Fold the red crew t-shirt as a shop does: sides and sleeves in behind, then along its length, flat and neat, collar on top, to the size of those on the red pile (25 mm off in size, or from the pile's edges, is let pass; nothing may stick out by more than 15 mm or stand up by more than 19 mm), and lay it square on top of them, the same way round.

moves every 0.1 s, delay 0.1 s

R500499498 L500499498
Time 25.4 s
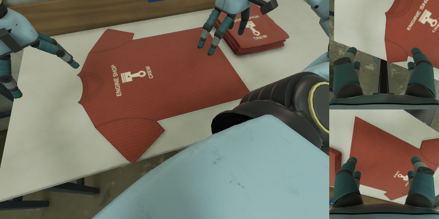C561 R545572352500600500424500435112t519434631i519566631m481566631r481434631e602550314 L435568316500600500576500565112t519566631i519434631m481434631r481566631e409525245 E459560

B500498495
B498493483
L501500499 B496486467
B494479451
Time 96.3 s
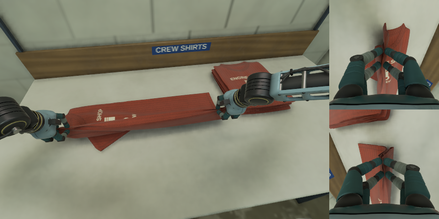C549 R562616354493588547513548413000t518489628i519506626m481510630r481493631e611524284 L413616332493588547487453587002t518508630i519490631m481486630r481504630e378552243 E491549

R502504492 L502504491
R502505489499500500500 L502505488499500500500
R502506488 L502506486
R502507487498500500500 L502507485498500499500
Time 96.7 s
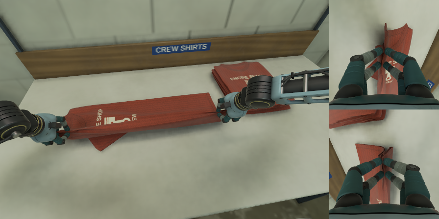C549 R562618352493588546513547412000t518489628i519506626m481510630r481493631e611524284 L414617329493589546487454588002t518508630i519490631m481486630r481504630e377552241 E491549

R502507486 L502508486
R502507487498500499500 L502508486
R502507486 L502508486499500500500
R502507487498500499500 L502507485498500500500
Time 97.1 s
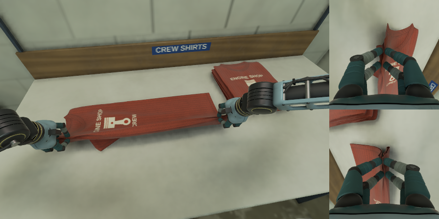C549 R562620348493589544513545412000t518489628i519506626m481510630r481493631e613526283 L414620325493589545486455588002t518508630i519490631m481486630r481504630e377553239 E491549

R502507486 L502507485m500539472
R502507486498500500500 L502507485498500500500
R502507486 L503507485
R503508487498500500500e506507496 L503507485
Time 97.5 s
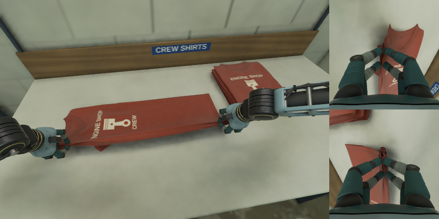C549 R563623343494590543513543411000t518489628i519506626m481510630r481493631e614527282 L415623320493590543486457589002t518508630i519490631m481486630r481504630e377553236 E491549

R502508487 L502507485499501500500
R502507487498500500500 L502508486498501500500
R502507486 L502507486
R502506488 L502507487
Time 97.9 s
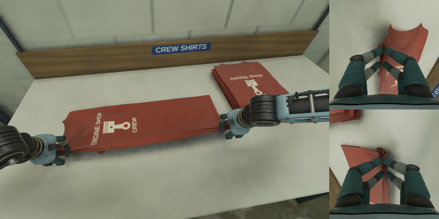C549 R564626339494591541513542410000t518489628i519506626m481510630r481493631e616529280 L416626315494591541487458590002t518508630i519490631m481486630r481504630e376554233 E491549

R502506489499500500500 L502506488499500499500
R502504492 L501504491
R501503493499500500500 L501503493499500500500
R501501496
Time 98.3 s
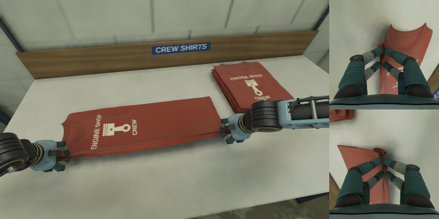C549 R564628336494591540513541410000t518489628i519506626m481510630r481493631e617530279 L416628312495591540486459590002t518508630i519490631m481486630r481504630e376554231 E491549

hold
hold
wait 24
R500500498 L500500498
R501502497 L500501497
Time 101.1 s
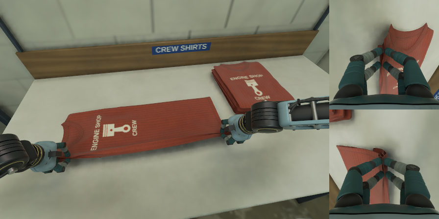C549 R564628335494592540513540409000t518489628i519506626m481510630r481493631e618531279 L416628311494592540487460591002t518508630i519490631m481486630r481504630e376554231 E491549

R501503496499500500500 L500503495499500500500
R501504495 L501504494
R501505494 L501505493
R501506492499500499500 L501506493499500499500
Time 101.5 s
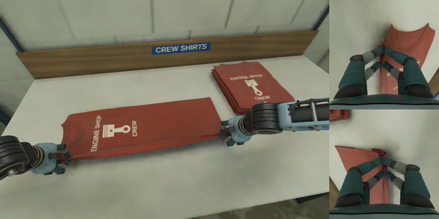C549 R564629334494592539513539409000t518489628i519506626m481510630r481493631e618531279 L416629310494592539487460591002t518508630i519490631m481486630r481504630e376554230 E491549

R502507491 L501507492
R502507491498500499500 L501507491498500499500
R502507491 L501506490498500500500
R501506491498500500500 L502506490498500500500
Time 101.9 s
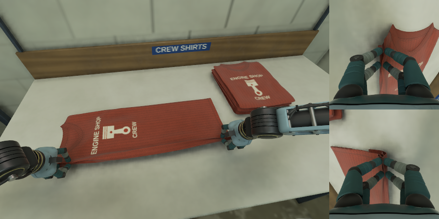C549 R565632331495592538514538409000t518489628i519506626m481510630r481493631e618532279 L417632307495592538486462591002t518507630i519490631m481486630r481504630e376554229 E491549

R501506490498500500500 L502506490498500500500
R501505490498500500500 L502505491498500500500
R501505491498500500500 L502504492498500500500
R501504492498500500500 L501504493498500500500r500463468
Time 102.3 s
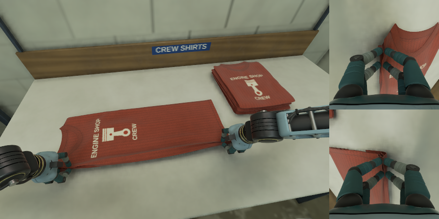C549 R565634328495593536514536408000t518489628i519506626m481510630r481493631e618533279 L417634304495593535486464592002t518507630i519490631m481486630r481504630e376555229 E491549

R501503494 L501503494
R501502495499500499500 L501502495
R501501497499500499500
R500500498
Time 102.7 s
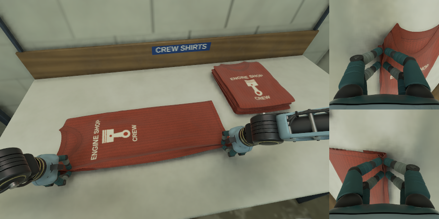C549 R565635327495594534514535407000t518489628i519506626m481510630r481494631e618533279 L418635303495594534486465593002t518507630i519490631m481486630r481504630e376555228 E491549

hold
hold
hold
R501499497t500518490i500476484m500465475r500536472 L500499497499500499500t500476485i500538472m500536476r500467473
R501499496499500500500t500505497i500492496m500483490r500516488 L500499496498500499500t500493494i500519488m500519490r500487490
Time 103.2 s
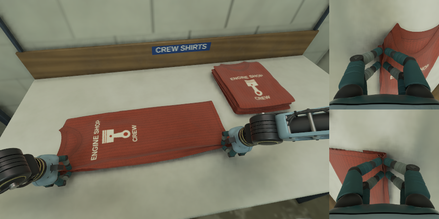C549 R565635326495594534514534407000t518489628i519506626m481510630r481494631e618533280 L418635302495594534486466593002t518507630i519490631m481486630r481504630e376555228 E491549

R502499495498500500500t500489502i500514504m500509500r500489499 L500499495t500513500i500492499m500495499r500514500
R501499494t500483503i500522505m500518501r500479500 L501500495498500500500t500520501i500482500m500486501r500524501
R501499494498500500500t500481504i500525505m500522502r500476501 L501500494498500500500t500521502i500478501m500483501r500526501
R501499494498500500500t500490502i500515502m500514501r500484501 L501500494497500500500t500512501i500485501m500487501r500517501
